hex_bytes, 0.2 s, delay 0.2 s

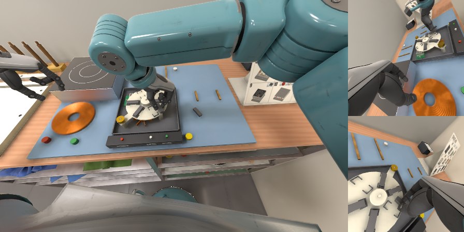R -49 305 255, -15 98 -10, 83 18 53, 2, tips 16 35 124, 16 58 126, 6 45 63. L -382 251 267, 0 100 1, -67 0 -75, 25, tips 15 -19 125, 15 -74 125, 6 -44 74. Base. Camera 391, 0 82 57, 100 0 0

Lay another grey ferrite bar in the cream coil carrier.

8097ED8048098157E8FFF800800800800800800800800800800800800800800800BD9800800800800800800800800800800800800
